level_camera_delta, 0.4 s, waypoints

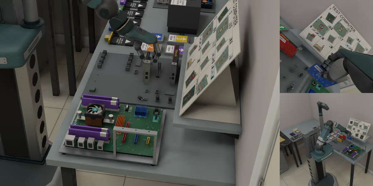R 50 837 1305, 14 99 -5, 98 -14 -15, 8, tips 15 35 124, 24 58 125, 7 58 125. Base. Camera 1040, 1 60 80, 100 -2 0

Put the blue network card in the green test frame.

R500500500500500500492t502514495i499494498m499492497 B607500499
